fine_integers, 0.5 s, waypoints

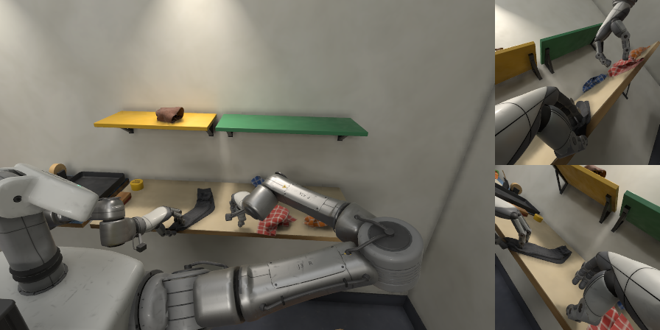R 502 -294 68, 29 11 -95, 89 35 31, 38, tips 14 24 134, 25 78 136, 6 78 135, -11 79 131. L 507 -65 5, 48 -32 -82, -68 46 -58, 25, tips 15 -30 134, 25 -71 135, 7 -71 135, -12 -71 131. Base. Camera -238 -360 622, 91 4 -42, 5 -100 2
50197,-29358,6808,16540,24273,3766,3789,1412,2358,13422,2497,7760,13574,608,7775,13502,-1126,7852,13133,50694,-6507,494,-12909,24283,-7735,2494,1523,-3003,13363,2504,-7097,13517,655,-7137,13466,-1154,-7058,13126,0,0,0

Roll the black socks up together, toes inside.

50264,-29393,6721,16745,24216,3693,3696,1447,2427,13448,2499,7778,13496,608,7719,13488,-1123,7857,13130,50905,-6696,694,-13471,24874,-6528,2055,1549,-3183,13497,2490,-6871,13457,656,-6982,13564,-1152,-6844,13154,-18,3,0
